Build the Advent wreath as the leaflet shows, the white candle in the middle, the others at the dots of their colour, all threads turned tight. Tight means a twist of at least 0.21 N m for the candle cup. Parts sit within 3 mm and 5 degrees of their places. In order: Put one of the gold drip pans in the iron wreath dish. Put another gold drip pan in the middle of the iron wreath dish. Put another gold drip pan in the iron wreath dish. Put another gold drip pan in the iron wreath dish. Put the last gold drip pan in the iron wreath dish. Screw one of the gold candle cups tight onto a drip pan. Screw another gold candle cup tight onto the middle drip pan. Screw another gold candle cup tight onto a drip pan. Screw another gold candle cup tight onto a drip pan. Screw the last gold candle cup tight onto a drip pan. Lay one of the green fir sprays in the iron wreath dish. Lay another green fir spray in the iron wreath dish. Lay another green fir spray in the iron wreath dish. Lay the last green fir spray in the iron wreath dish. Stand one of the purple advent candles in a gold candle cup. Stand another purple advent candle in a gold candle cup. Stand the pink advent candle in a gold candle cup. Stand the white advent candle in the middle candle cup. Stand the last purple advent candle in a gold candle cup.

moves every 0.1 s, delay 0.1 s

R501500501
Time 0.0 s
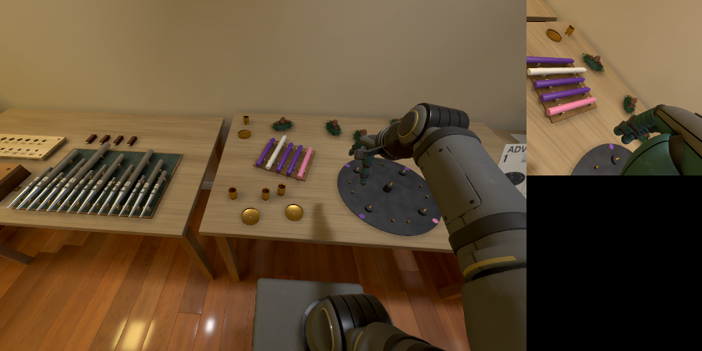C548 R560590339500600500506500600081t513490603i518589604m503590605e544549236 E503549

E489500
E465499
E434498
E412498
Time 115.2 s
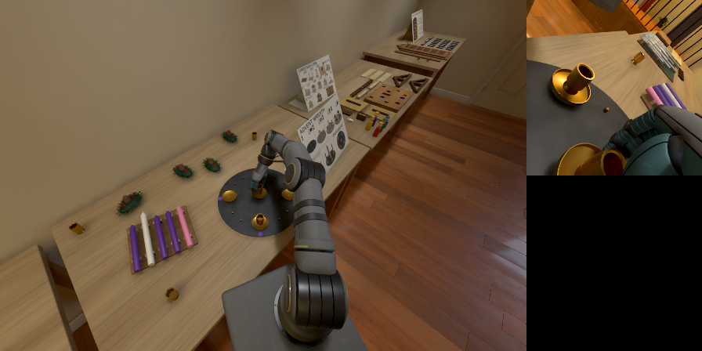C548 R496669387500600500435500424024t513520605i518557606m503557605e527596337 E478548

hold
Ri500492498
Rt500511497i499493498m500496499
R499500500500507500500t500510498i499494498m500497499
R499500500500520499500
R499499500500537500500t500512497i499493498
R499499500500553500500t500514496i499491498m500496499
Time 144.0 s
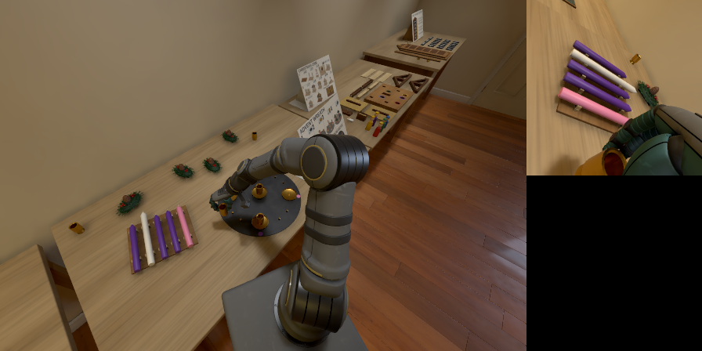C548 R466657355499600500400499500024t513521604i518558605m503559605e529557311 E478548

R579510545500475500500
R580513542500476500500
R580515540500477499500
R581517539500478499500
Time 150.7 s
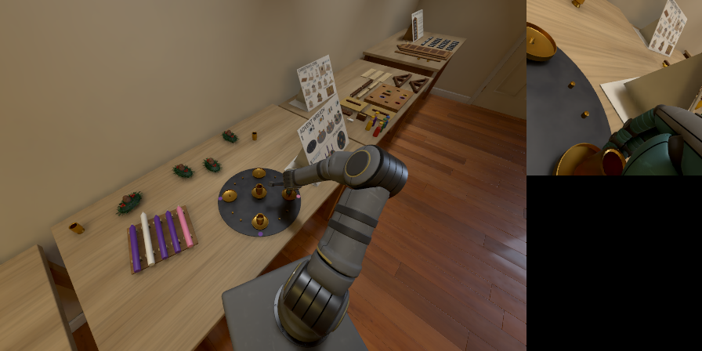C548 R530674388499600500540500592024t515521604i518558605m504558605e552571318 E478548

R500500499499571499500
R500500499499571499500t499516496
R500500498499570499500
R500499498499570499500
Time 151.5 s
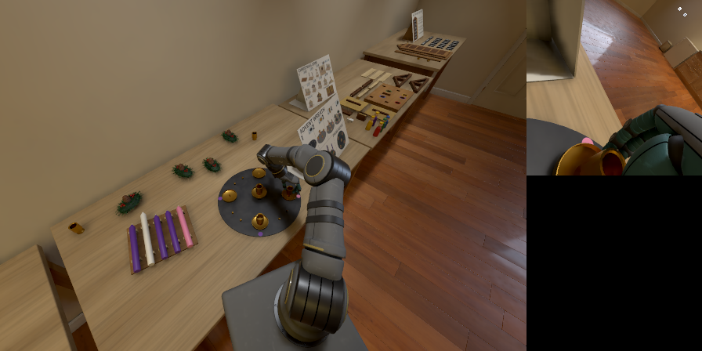C548 R530674388499600500594501465025t514520604i518557605m504558605e538590334 E478548

R500500499500504500500t500499500i500502500m500502500
R500500500500487500500t500498500i500502500m500503500
R500499500500472500500t500496500i500505500m500505500e509485493
R500499500500455500500t499495500m500505501
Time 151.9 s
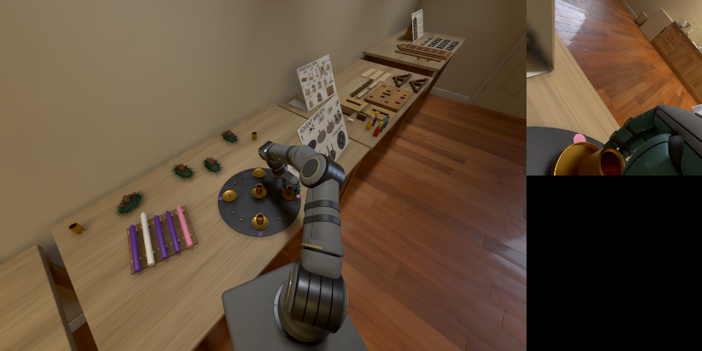C548 R530674388500600500588500453030t514517605i518560605m504559604e537592335 E478548

R500499500500442500500t499497500
R500499500500433500500t499499500i499502500
R500499499500429500500
R500500499500427500500e525465470
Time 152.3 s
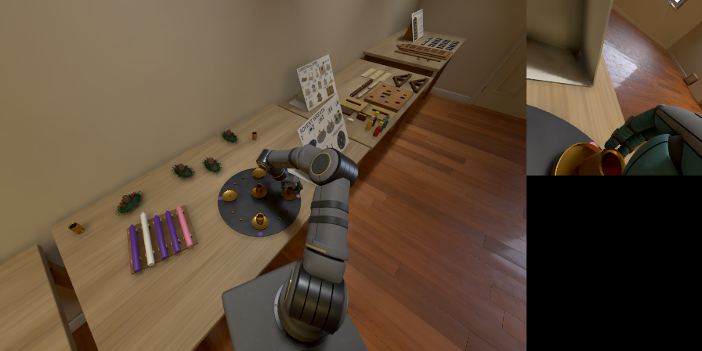C548 R530674388500600500600500506038t513514605i518564605m504564605e541583331 E478548

R499500498500427500500
R499500498500427500500
R499500498500427501500e528480470
R500500498500427501500
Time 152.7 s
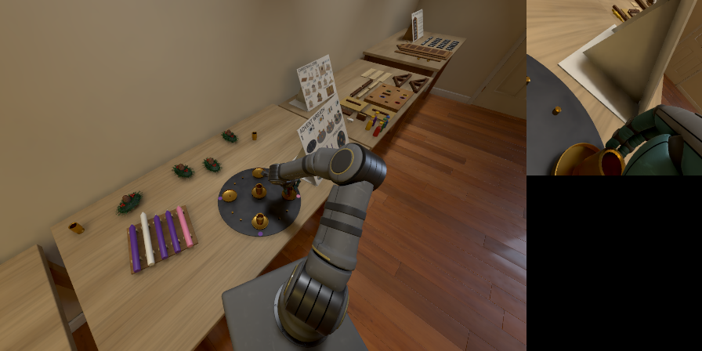C548 R530674388500600500565500576038t513514605i517565605m504564605e549573321 E478548

R500500499500427501500
R500499499500428501500
R501499500501428501500
R501498501501428501500
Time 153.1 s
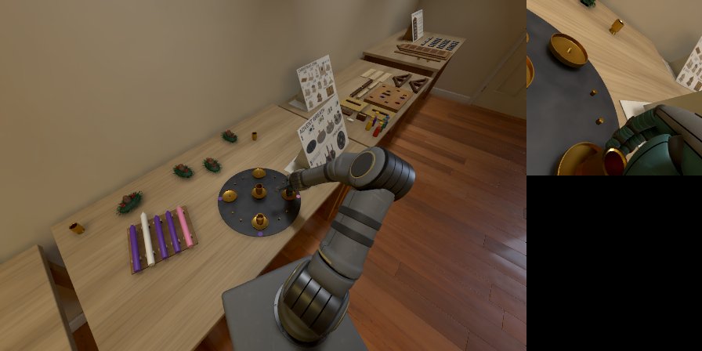C548 R529675388500600499491501600038t513514605i517565605m504564605e555569315 E478548

R502499500501427501500e497517517
R502500500500427500500
R503500500500427500500
R503500500499428500500
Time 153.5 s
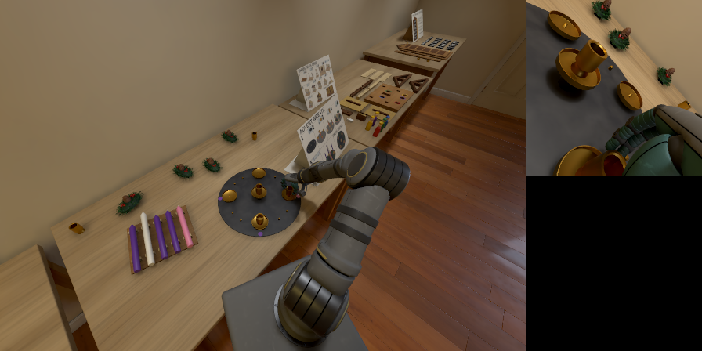C548 R529674388500600501423499563038t513514605i517565605m504564605e555572318 E478548

R503500500499428500500
R502500501500428500500
R502501501500431500500t500503500i500498500m500497500
R501501501500445500500t500506500i500496500m500495500
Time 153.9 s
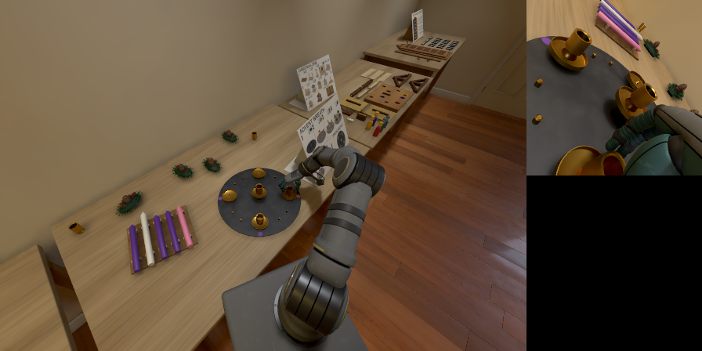C548 R530674388499600500401499489038t513514605i517565605m504564605e552585327 E478548

R500500501500462499500i500496500m500495500
R500500501500480499500t500505500i500496500m500495500
Rt500499500i500496500m500496500
Ri500496500
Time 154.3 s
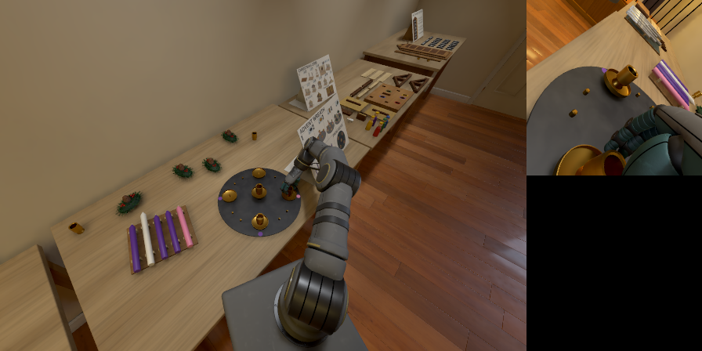C548 R530674388499600500418500442029t513518605i517561605m504559605e546596334 E478548

Rt500504499i500499500m500499499
Rt500511498i500497499m500497499
Rt501517496i500493498m500495498
R499499501500507500500t501516496i500492498
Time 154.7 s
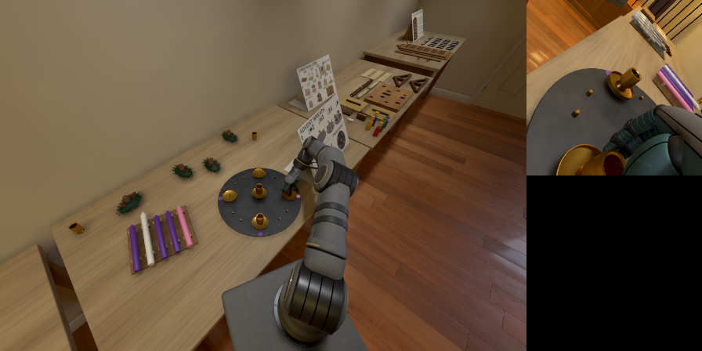C548 R530674388500600500420500440026t513520604i517558605m504558605e546597334 E478548

R499499500500520500500t500513497m500494498
R499499500500537500500t500510498i500495499
R499499500500553500500m500495499
R499499501500564500500
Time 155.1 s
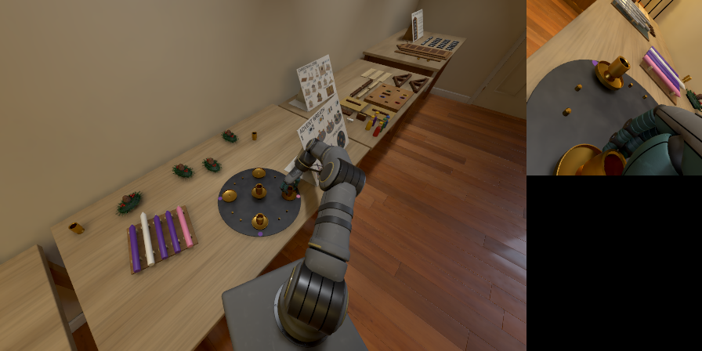C548 R530674388500600500408500461025t513520604i518557605m503557605e548593332 E478548

R500499501500570501500
R500499500500572501500t500512497
R501499500499573500500t500514496i499494498m500495498
R501499500499573500500t500516496i499493498m500494498
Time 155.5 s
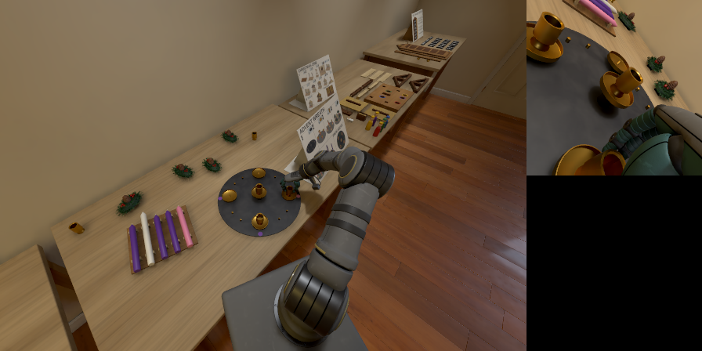C548 R529674388499600500406499534025t514520604i518557605m503557605e554579323 E478548

R501500500499573500500t500517496
R502500500500573499500
R502500499499573499500e508493488
R503500499499573499500
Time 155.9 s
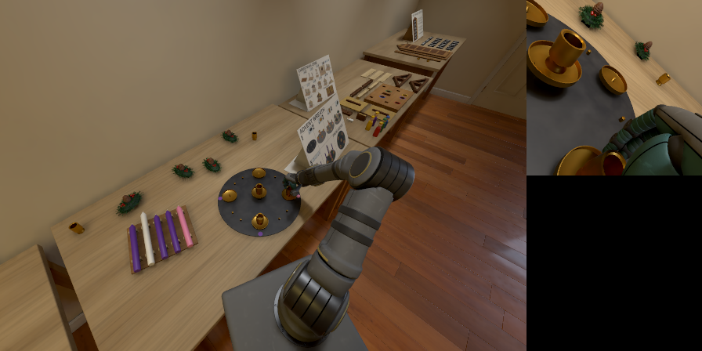C548 R529674389499600500459500591024t513520605i517556605m503557605e555570315 E478548

R503500499499573499500
R503500499500572499500e484509519
R502500499500572498500t500514496
R502499498500572498500
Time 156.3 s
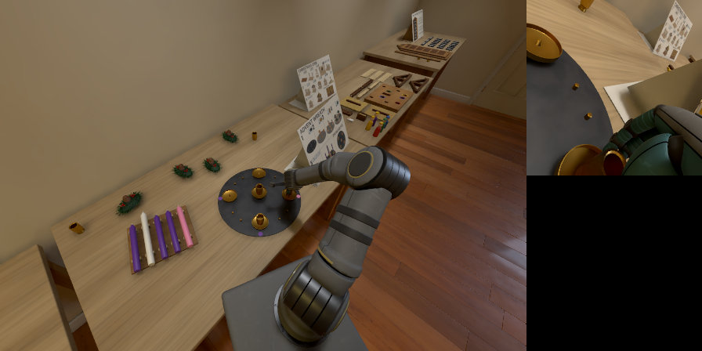C548 R530674389498600500536501593024t514521605i518557605m503558605e555571316 E478548

R502499498499573499500e474525531
R502499498499573499500
R501500497499573499500
R500500497498572499500
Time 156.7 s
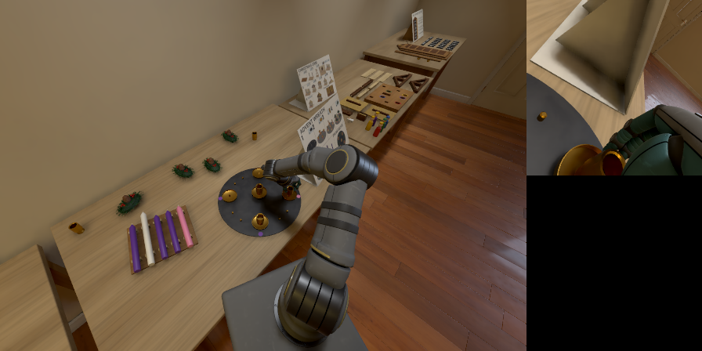C548 R530674389499600501592501539024t514520605i518557605m503557605e547577325 E478548

R500499497499572499500
R500499497499563500500t499508498i500496499m500497499
R500499497499548500500t499500500i500499500m500499500
R499499498499529500500t500499500i500501500m500501500
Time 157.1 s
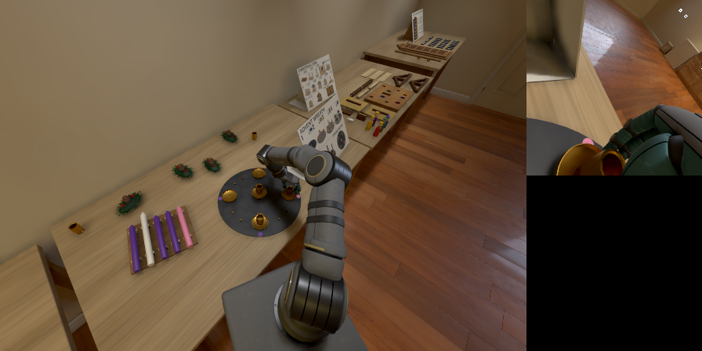C548 R530674388500600501594501465025t515520605i518557605m503557605e539589333 E478548

R499499498499512500500t500499500i500502500m500502500
R500500499500496500500t500499500i500502500m500503500
R501500500500480500500t499498500i500502500m500504500
R501500501501463500500t499495500i499506500m500506500e512480491
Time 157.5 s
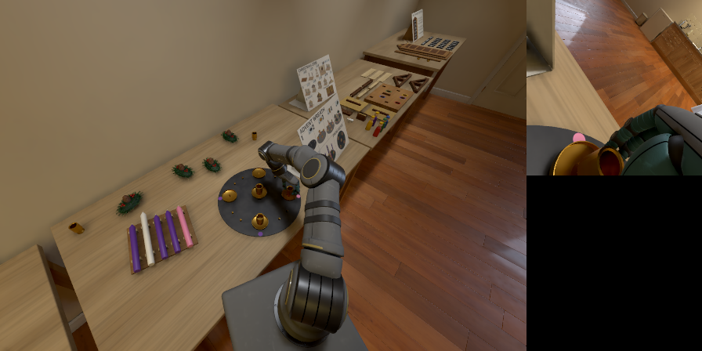C548 R530674388500600500588500453030t515517605i518560605m503559605e537593335 E478548

R500500501501448500500t498495500i500505500
R500499500501437500500t499497500i500503500
R500499500500430500500t499500500
R500499499500428500500
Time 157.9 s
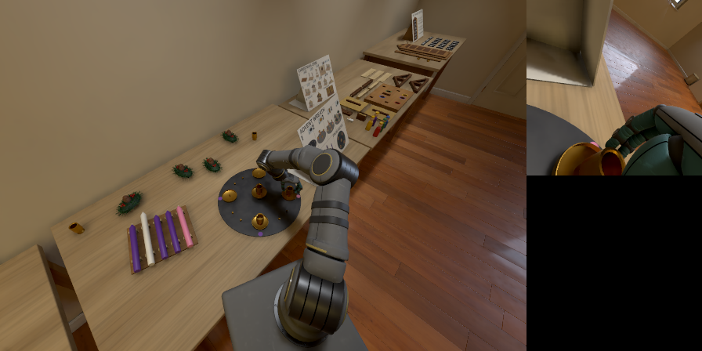C548 R530674388500600500600500506039t513513605i518565605m503564605e541585332 E478548

R500499499500427500500e526468469
R499499498500427500500
R499500498500427500500
R499500498500427500500e528484470
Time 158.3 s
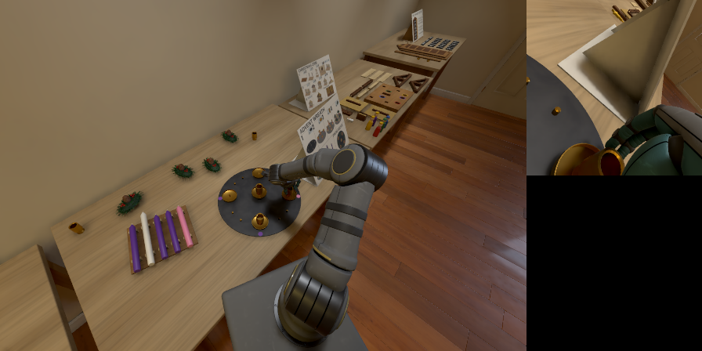C548 R530674388500600500565500576038t513514605i518565605m503565605e549574323 E478548

R500500498500428501500
R500500499500428501500
R501499500500428501500
R501499501501427501500
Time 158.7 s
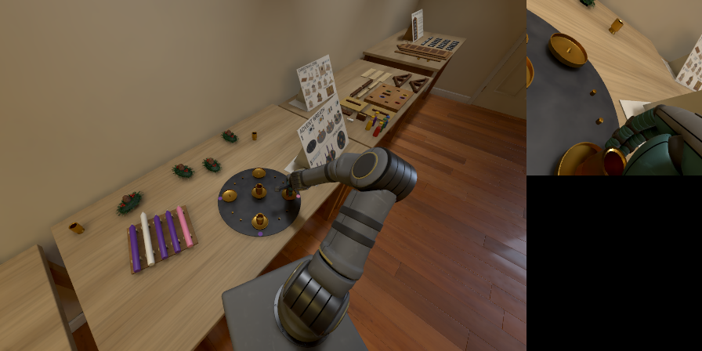C548 R529674388500600499492501600038t513514605i518565605m503565605e556570315 E478548

R501498501501427501500
R502499500500427501500
R502500499500427500500
R503500499499427500500
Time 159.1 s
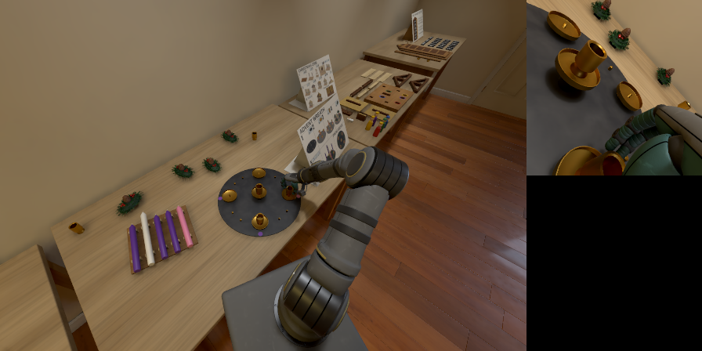C548 R529674388500600501423499564038t513514605i518565605m503565605e554571317 E478548

R503500500500428500500
R503500501500428500500
R502500501500428500500
R501501501499437499500t500506500i500496500m500495500
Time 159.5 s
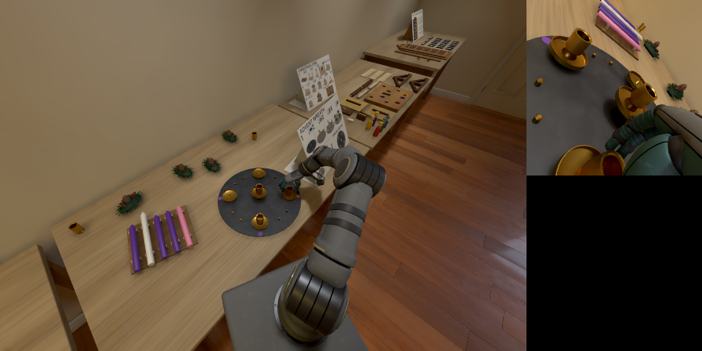C548 R530674388499600501401499489038t513514605i518565605m503565605e553584326 E478548

R500500501499454499500
R500500501500472499500t500506500i500496500m500495500
Rt500505500i500496501m500495500
R499500500500494500500t499500500i500496501
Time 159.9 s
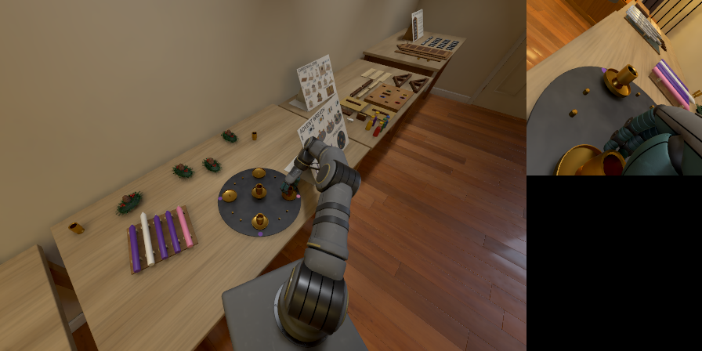C548 R530674388500600500418500442029t513519605i518560605m503560605e547596333 E478548

Rt499502499i499500500m500499500
Rt500508498i500497499m500498499
Rt500515496i500494497m500497498
R499500501500503500500t501518495i500491497m500495498
R499499500500514500500
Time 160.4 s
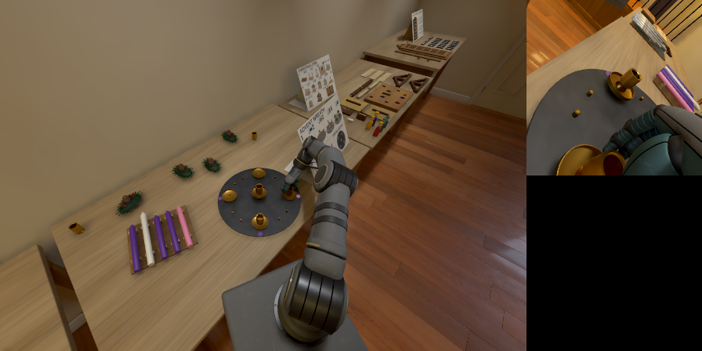C548 R530674388500600500420500440025t514520604i518557605m503558605e546597334 E478548

R499499500500528500500m501494498e512478490
R499499500500546500500
R499499500500559500500
R499499500500568500500
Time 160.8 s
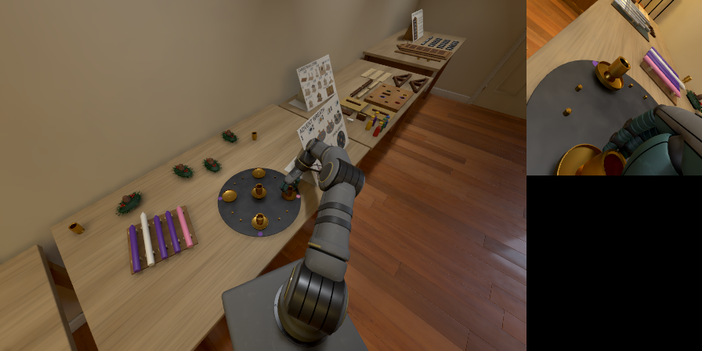C548 R530674388500600500408500460024t514521604i518557604m504558605e549592332 E478548

R500499500500572500500
R500499501500573500500
R500499501500573500500
R501499501500573500500
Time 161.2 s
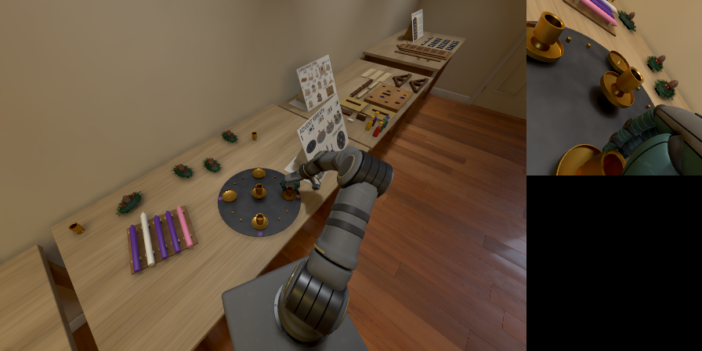C548 R529674388500600500406500534024t514521604i518557604m504558605e554577322 E478548

R501499500500573500500
R502500500499573500500
R502500499499572499500
R502499499499572499500e503506503
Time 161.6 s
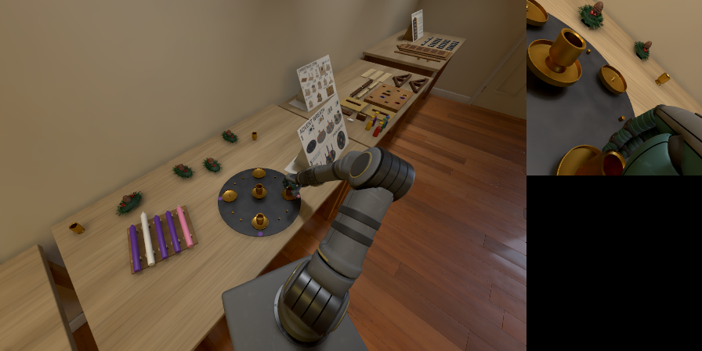C548 R529674388499600500459499591024t514520604i518556604m504557605e556570315 E478548

R502499499499572499500
R502499499500573499500e484513522
R502499499500573499500
R502499498500573498500
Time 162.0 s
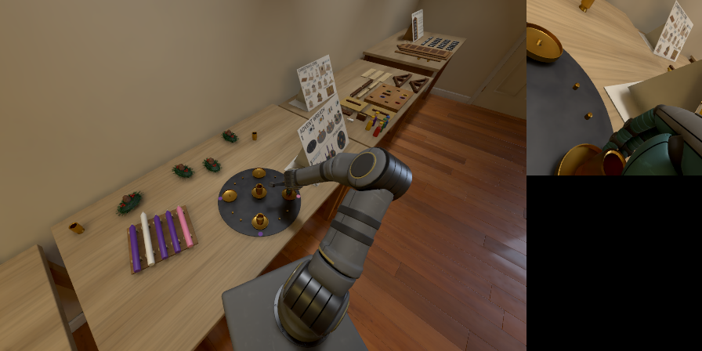C548 R530674388499600500536501593024t514521604i518557604m504558605e555572317 E478548

R502499498499573499500
R501499498499572499500e474532531
R501499498499572499500
R501499497499572499500
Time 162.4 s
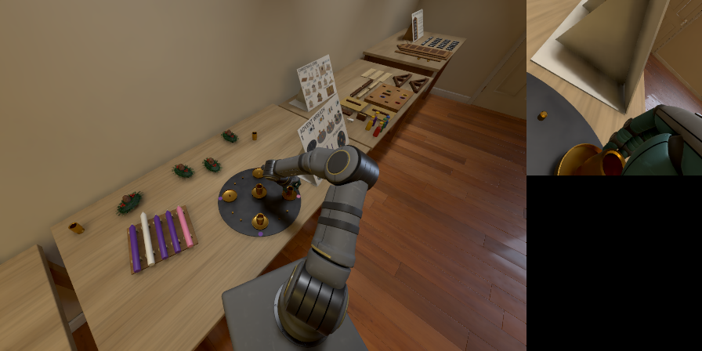C548 R530674388499600501592501539024t515521604i518557604m504558605e547579327 E478548

R500499497498570499500t499513497i499494499m500496499
R500499497498556499500t499504500i500498500m500499500
R500499497499539500500t500499500i500501500m500501500
Rt500499500i500501500m500501500
